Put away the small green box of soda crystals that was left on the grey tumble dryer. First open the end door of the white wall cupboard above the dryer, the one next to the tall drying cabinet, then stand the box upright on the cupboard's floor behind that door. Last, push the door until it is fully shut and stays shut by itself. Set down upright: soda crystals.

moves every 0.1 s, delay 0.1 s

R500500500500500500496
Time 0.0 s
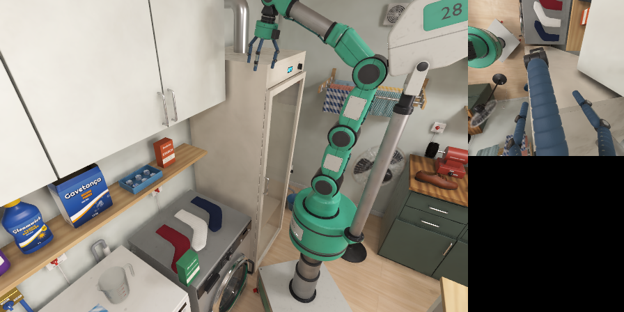C531 R528559556486599509403488478128e631550488

R495501497500501501500
R488503491499504503488
R478505483498507506500
R469507475497510509490
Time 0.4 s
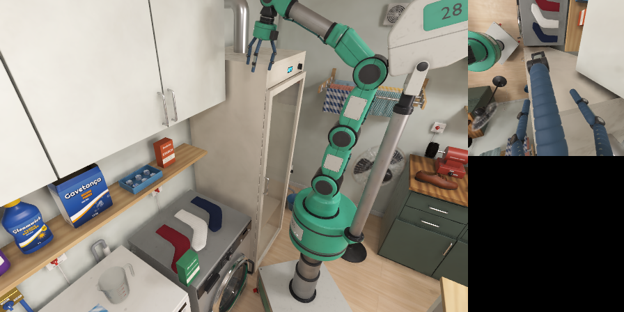C531 R525560553484598509403485482116e632550488

R464508470497512511500
R462509468497513513491
R462508467496513514500
R464507467495513515491
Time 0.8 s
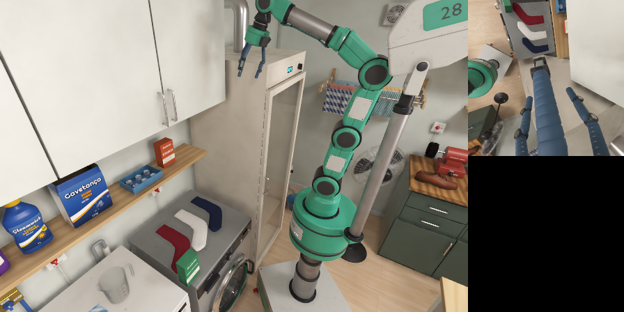C531 R508565539469594510405468503099e637550488

R464507468496513515500
R466506468496513515491
R468506468496513515500
R468506469495512515492
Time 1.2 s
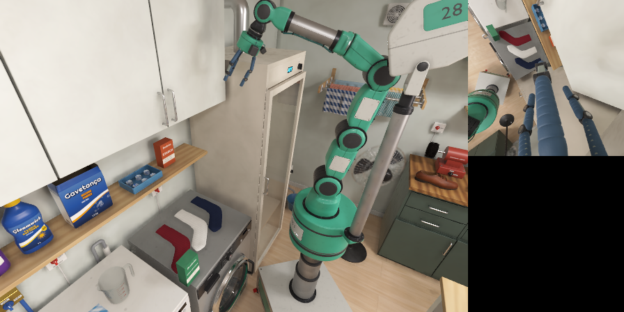C531 R495567527455588513414453521082e642551489

R469506470496512515500
R469505470496513515492
R470505470496513515500
R470505470496512515492
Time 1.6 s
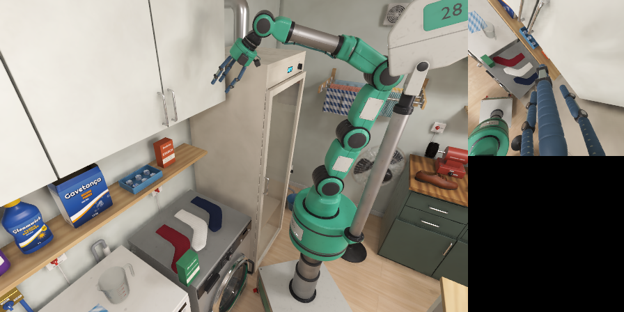C531 R482570515441579519431439539067e647552493

R470506471496512515500
R472505470496512515492
R472504470496512515500
R472505470496512515493
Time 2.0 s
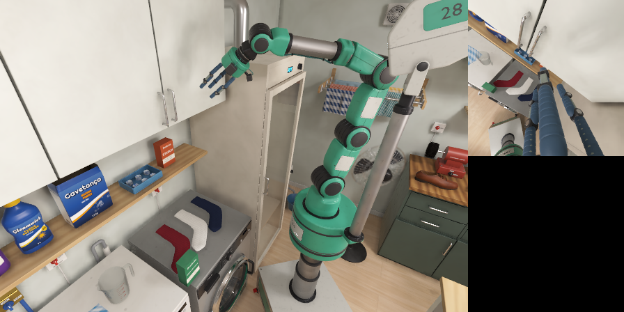C531 R469572501430565529456429555052e644551499

R468508472497511514500
R464510475497511514497
R460515486497509512500
R459519498498506508500
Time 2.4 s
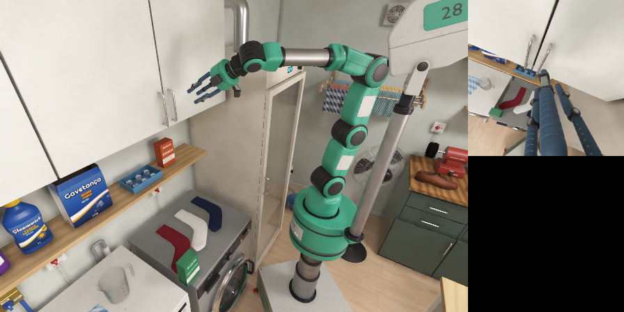C531 R454577491424553538479425563043e632550499

R465519506499503505500
R475515509
R487508507
R495503505
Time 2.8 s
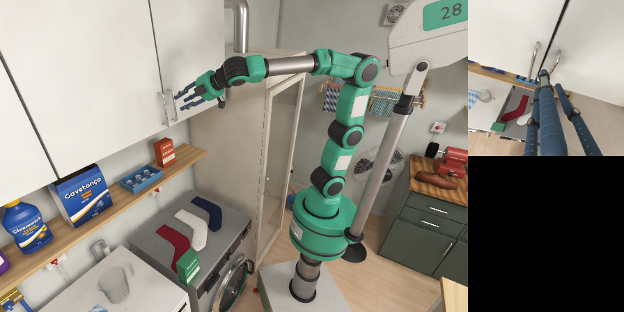C531 R443583494423550540484425565043e624550496

hold
hold
R501499500
hold
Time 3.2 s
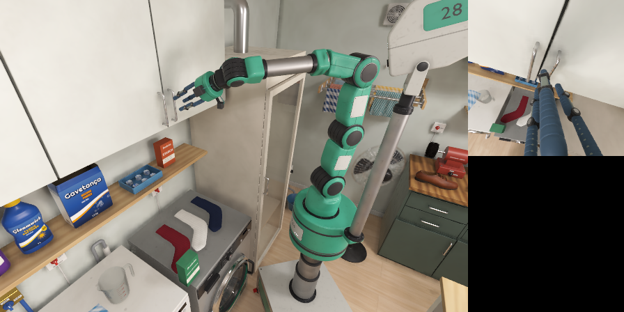C531 R443584494423550540484425564043e623550496

R498501501
R493506505
R487511509
R482515512
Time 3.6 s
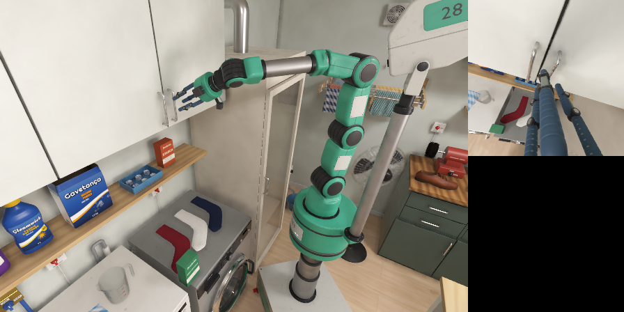C531 R441585495423550539484425564043e622550496

R480515513
R483512511
R487508509
R493503504
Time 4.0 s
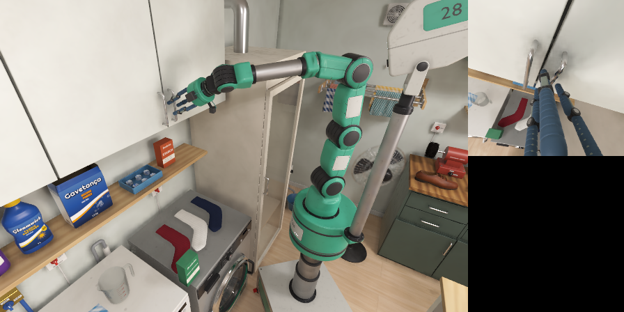C531 R433591500423550540484425564043e616550494

hold
R500500500
R501500500500500500460
R500500500500500500460
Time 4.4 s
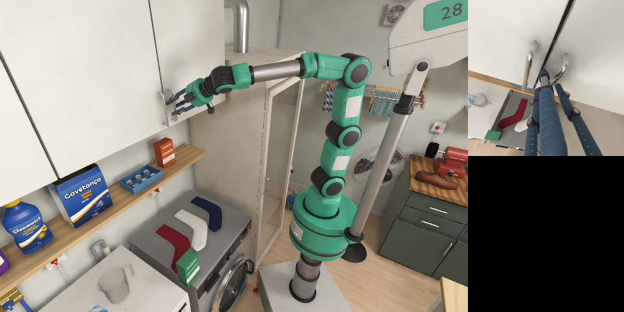C531 R432592501423550540484425564043e615550494

R500500500500500500460
R500500500500500500464
hold
hold
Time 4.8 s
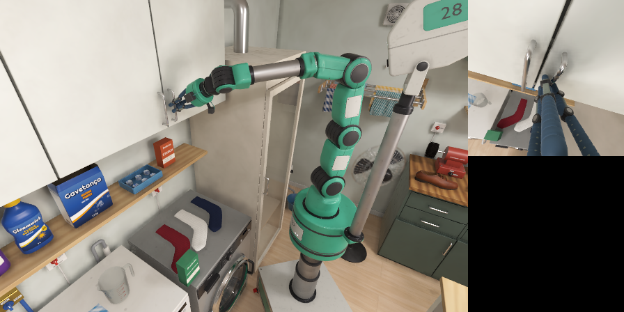C531 R432592501423550540484425564018e615550494

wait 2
R507499494
R517499490
R531499484
R542499480500501500500
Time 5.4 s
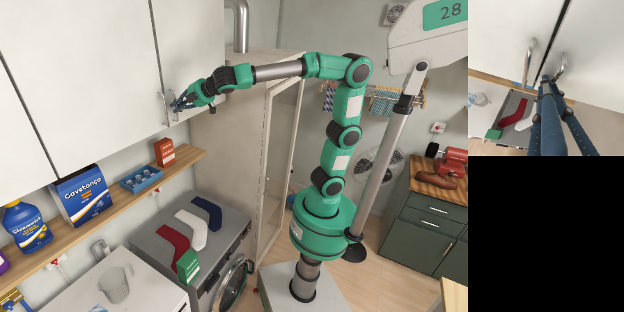C531 R435592500423550539484425564018e618550495

R549499480500502500500
R552499482
R553499484500501499500
R555499487
